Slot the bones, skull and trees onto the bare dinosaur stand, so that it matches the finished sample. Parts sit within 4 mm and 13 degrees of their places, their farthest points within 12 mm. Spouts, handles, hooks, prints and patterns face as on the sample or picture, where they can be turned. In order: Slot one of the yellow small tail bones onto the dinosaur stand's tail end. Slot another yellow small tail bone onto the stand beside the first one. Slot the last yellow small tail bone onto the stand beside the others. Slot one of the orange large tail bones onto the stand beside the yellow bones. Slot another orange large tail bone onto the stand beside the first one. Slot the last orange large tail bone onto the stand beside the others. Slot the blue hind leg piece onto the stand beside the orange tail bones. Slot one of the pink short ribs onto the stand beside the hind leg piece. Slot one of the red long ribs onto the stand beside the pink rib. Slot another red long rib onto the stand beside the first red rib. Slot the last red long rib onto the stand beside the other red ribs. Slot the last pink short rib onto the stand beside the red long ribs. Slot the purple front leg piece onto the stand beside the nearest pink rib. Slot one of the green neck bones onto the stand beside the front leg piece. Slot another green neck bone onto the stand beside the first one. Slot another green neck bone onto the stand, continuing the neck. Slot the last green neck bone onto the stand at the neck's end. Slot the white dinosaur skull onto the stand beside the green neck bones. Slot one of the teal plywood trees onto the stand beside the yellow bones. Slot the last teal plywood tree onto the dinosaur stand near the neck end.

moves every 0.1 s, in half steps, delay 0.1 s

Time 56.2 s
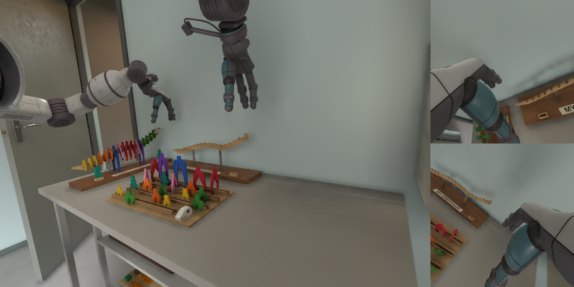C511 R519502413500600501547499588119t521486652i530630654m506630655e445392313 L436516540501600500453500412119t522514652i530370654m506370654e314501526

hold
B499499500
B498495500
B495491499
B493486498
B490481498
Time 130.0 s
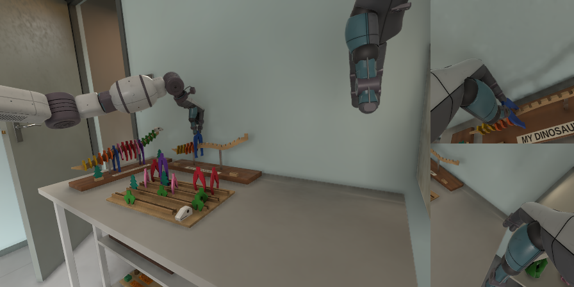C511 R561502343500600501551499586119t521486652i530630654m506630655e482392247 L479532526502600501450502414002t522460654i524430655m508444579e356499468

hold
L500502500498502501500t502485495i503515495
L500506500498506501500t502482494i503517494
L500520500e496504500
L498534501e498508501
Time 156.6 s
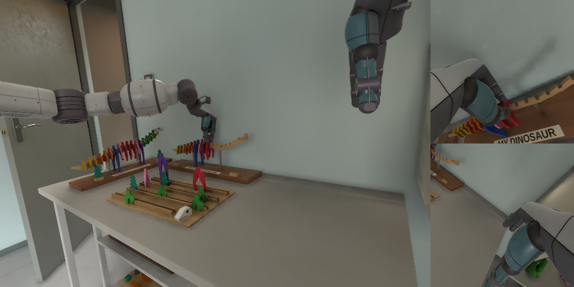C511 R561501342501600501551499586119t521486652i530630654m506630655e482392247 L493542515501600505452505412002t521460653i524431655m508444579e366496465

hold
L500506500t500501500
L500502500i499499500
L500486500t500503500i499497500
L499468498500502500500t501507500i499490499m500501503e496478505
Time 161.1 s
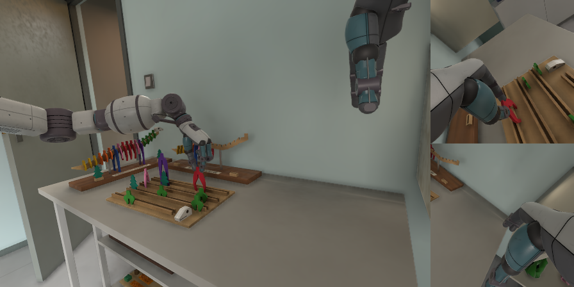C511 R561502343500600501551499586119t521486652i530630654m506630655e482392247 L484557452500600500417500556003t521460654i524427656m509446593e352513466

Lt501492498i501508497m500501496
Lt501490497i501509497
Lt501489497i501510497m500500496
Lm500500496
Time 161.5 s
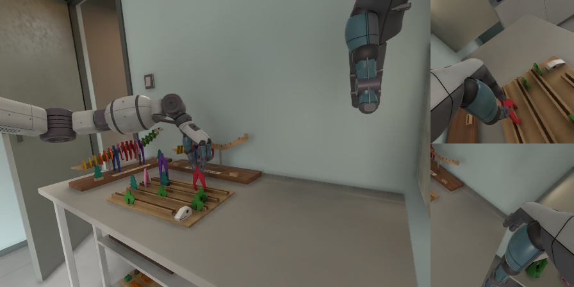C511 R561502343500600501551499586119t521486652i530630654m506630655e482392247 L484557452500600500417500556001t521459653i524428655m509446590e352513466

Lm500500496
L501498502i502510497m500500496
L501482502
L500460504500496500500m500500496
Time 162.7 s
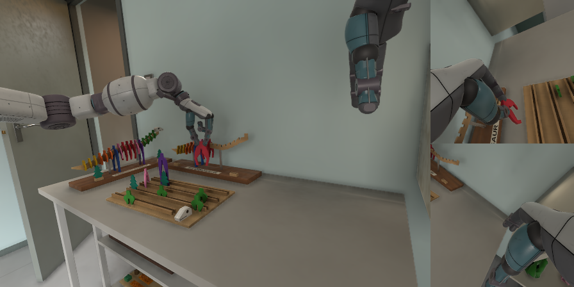C511 R561502343500600501551499586119t521486652i530630654m506630655e482392247 L487535468500600500401501517001t521459653i525428655m509445579e351500469

L511472550501460497500
L511476550502462499500
L512478549502462499500
L512480549502462499500
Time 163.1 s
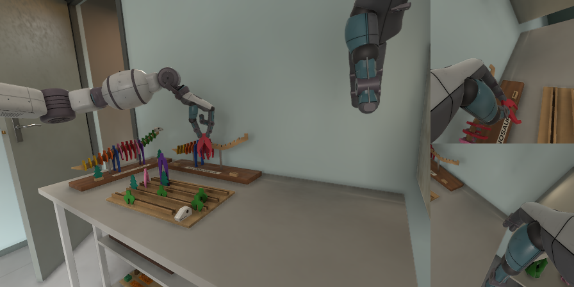C511 R561502343501600501551499586119t521486652i530630654m506630655e482392247 L490529478502600500401502487001t521459653i525428655m509445579e351495470

L511480547502460499500t503490498m500499499
L511480547502460499500
L511482547503462498500
L512484549504462500500
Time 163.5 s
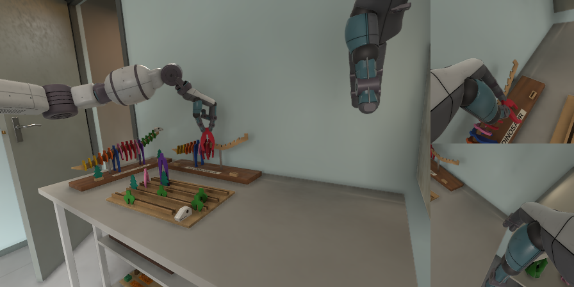C511 R561502343501600500551499586119t521486652i530630654m506630655e482392247 L492524489503600500409502459002t522459653i525428655m509444578e354491470

L511486550503460501500e526476496
L511486547502460499500e530476495
L511488547502462499500e529478493
L511492547503462501500e534484490
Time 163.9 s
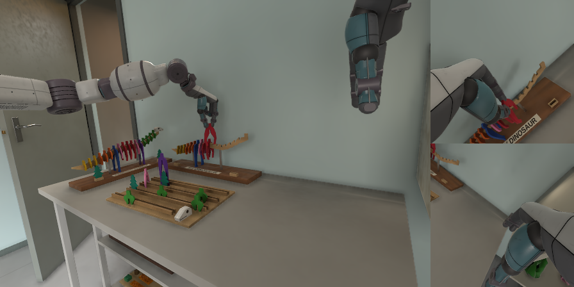C511 R561502343501600500551499586119t521486652i530630654m506630655e482392247 L495521500503600501424503435002t522459654i525428655m509444578e359487469

L512494545503464501500e537490488
L511500540503466501500e537490488
L508504531503474501500
L504508521503484501500
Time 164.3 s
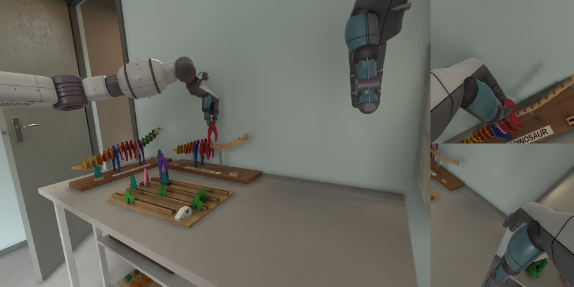C511 R561502343501600500551499586119t521486652i530630654m506630655e482392247 L497520509502600502444503417002t522459654i525428655m509444578e367484467

L504506510503492501500
L499504503
hold
hold
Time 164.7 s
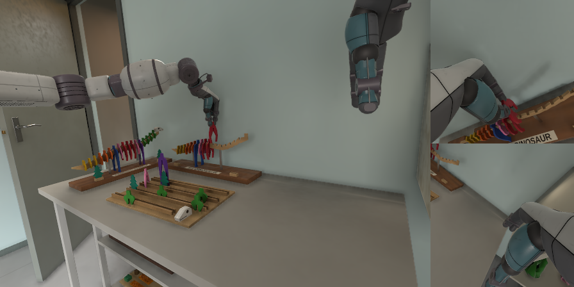C511 R561502343500600501551499586119t521486652i530630654m506630655e482392247 L498521511502600504448504414002t522459654i525428655m509444578e369483466

L503504501496504500500t501488496i501512496
L503508501494506502500t502486495i502514495
L501526502497504502500i502515495
L499544503498502501500t502486496
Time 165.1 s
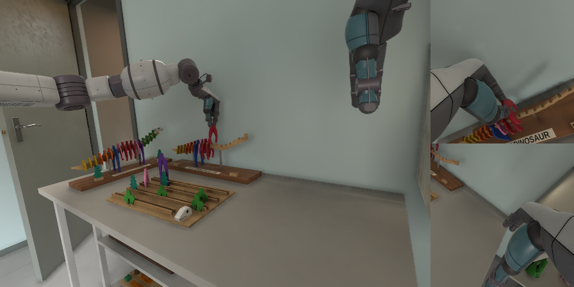C511 R561502343500600501551499586119t521486652i530630654m506630655e482392247 L498523511501600501446502416001t522458653i524428655m509444578e370484466

L500558500
L500562500e494526499
L500558500
L500548500
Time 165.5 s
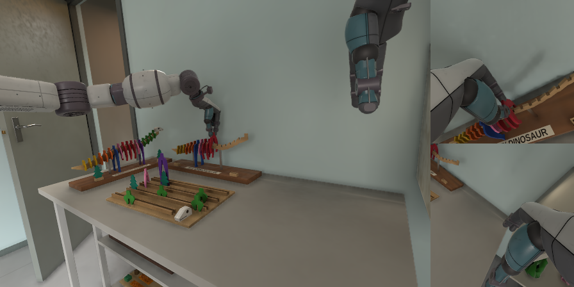C511 R561501343500600501551499586119t521486652i530630654m506630655e482392247 L498535511501600501446501416001t522458653i524429655m509444578e369489465

L499538498
L500528500
L500520500
L500516500
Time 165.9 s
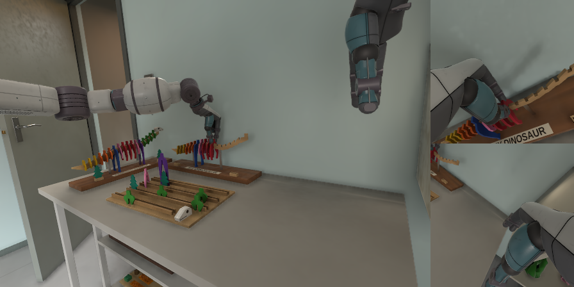C511 R561502343500600501551499586119t521486652i530630654m506630655e482392247 L498542511501600501446501416002t522458653i524429655m509444578e369494465

L500514500
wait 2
L500512500t501489497i502511496
L500510500t500496499i500504499
L500508500t500501500i500499500
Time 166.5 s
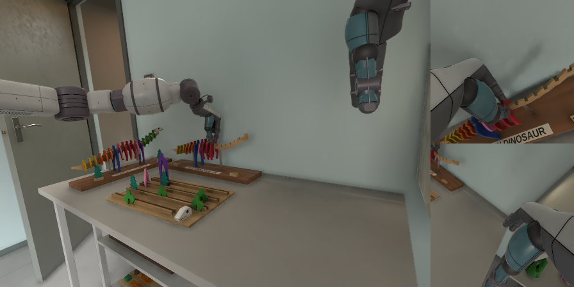C511 R561501342501600501551499586119t521486652i530630654m506630655e482392247 L498542511501600501446502416002t522458653i524428655m509444578e369494465

hold
L500506500t500501500i500499500
L500502500t501501500i500499500
L501486502t501503500i500497500
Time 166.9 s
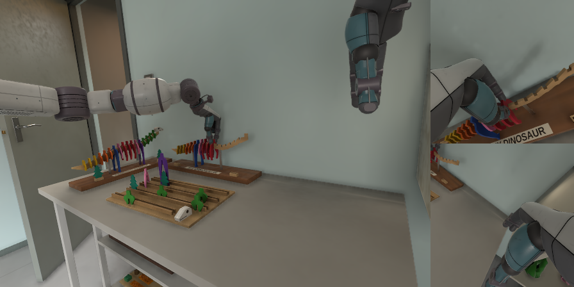C511 R561502342500600501551499586119t521486652i530630654m506630655e482392247 L498542511501600501446501416004t521460653i524427655m509444578e369494465

L497466499t501507500i499491499m500502503
L482448490500496500500t500508500i499490499m500501505e483470511
L461446480500490500500t499505500i499493500m500501510
L435460468500482500500t499501500i499498500
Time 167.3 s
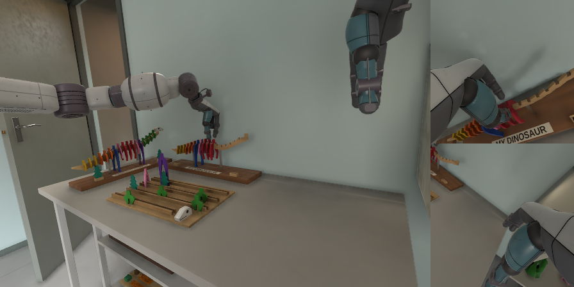C511 R561502343500600501551499586119t521486652i530630654m506630655e482392247 L495534510501600501447501415015t522467653i523418654m509446582e368491466

L414482458498476501500
L405498451498474501500i500501500m500499504e423502520
L405502451498474501500t500499500m500500503e425502517
L404506450498474504500m500500503e429506512
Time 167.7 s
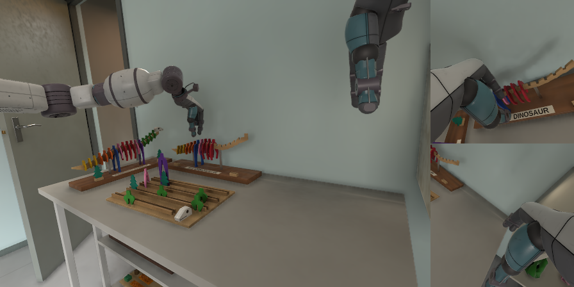C511 R561502343500600501551499586119t521486652i530630654m506630655e482392247 L477531501502600502463502407015t521467653i523417655m509445590e353490470

L404510450498474504500m500500502e434510509
L405514451498476504500m500500502e435512506
L405518451498476504500e438514504
L408524452497474502500e443518500
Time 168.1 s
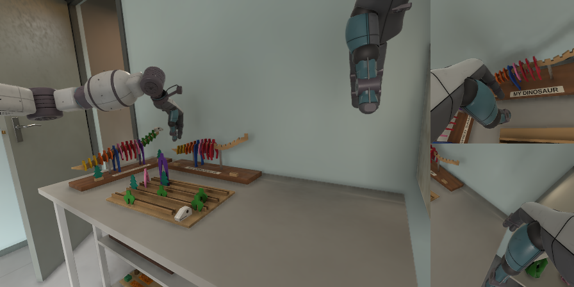C511 R561502343500600501551499586119t521486652i530630654m506630655e482392247 L457533491501600501480502402014t522466653i523417655m509446592e337492473

L408532452497474502500e442520499
L412540454498476504500e446524497
L416550456498478504500e451530493
L430562464498480504500e457534492
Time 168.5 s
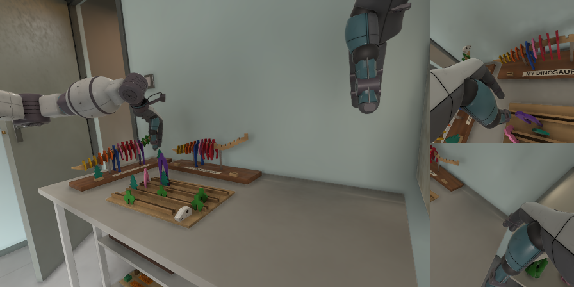C511 R561502343500600501551499586119t521486652i530630654m506630655e482392247 L438540481501600501498501400014t522466653i523418655m509446593e324497473

L447568472499484503500e466534491
L468564483
L485548491498496501500
L495526496
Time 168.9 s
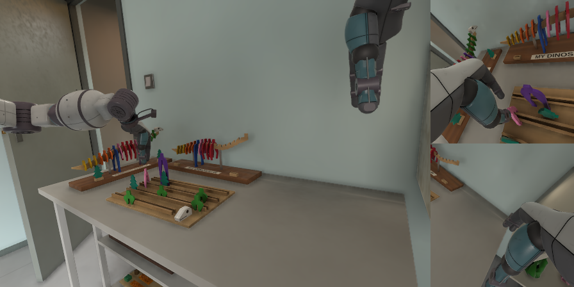C511 R561501343500600501551499586119t521486652i530630654m506630655e482392247 L427553476500600501507501400014t522466653i523418655m509446593e316504471

L500508500
hold
hold
L497508499
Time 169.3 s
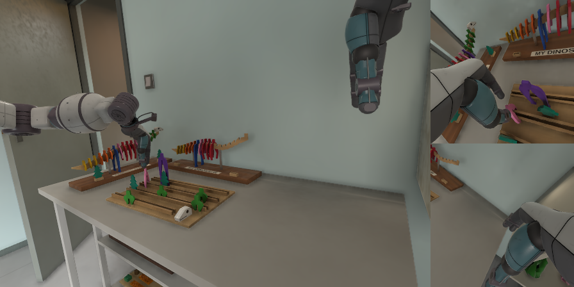C511 R561502343500600501551499586119t521486652i530630654m506630655e482392247 L427555476500600500508500400014t522466653i523418655m509446593e316505470

L493518500t500499500i500502500
L494528499t500495500i501505500
L498530501501502502500
L500524500t500496500i501505500
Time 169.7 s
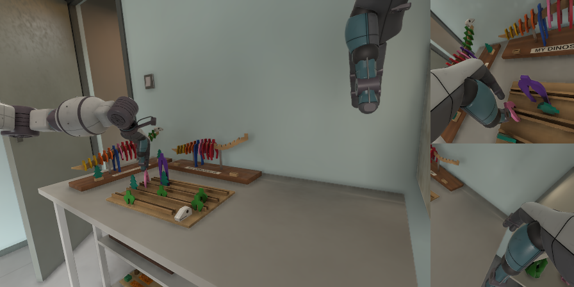C511 R561502343500600501551499586119t521486652i530630654m506630655e482392247 L426559476500600500508500400010t522464653i523420655m509446593e315507470

L500518500500500500500t500496500i500505500e500502500
Lt500496500
Li500505500
Lt500501500i500501500
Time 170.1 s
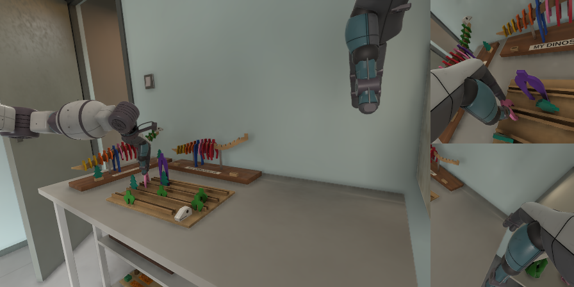C511 R561502343500600501551499586119t521486652i530630654m506630655e482392247 L426562476500600500507500400003t522459653i524425655m509446593e315508469

Lt500497499i501504499m500500499
Lt500493498i501506498m500500496
Lt500490497i501508497
Lm500500496
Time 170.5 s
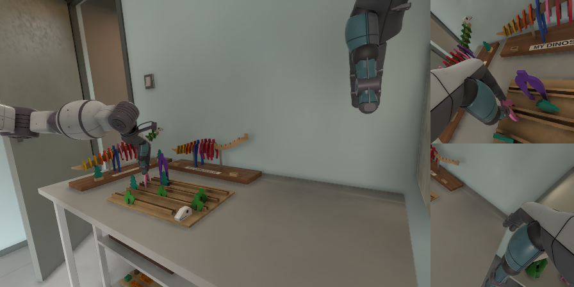C511 R561502343500600501551499586119t521486652i530630654m506630655e482392247 L426562476500600500507500400002t521459653i524427655m509446590e315508469

Lt501491498i501508498m500500496
Li501509498m500500496
L500498500m500500496
L500480500m500500496
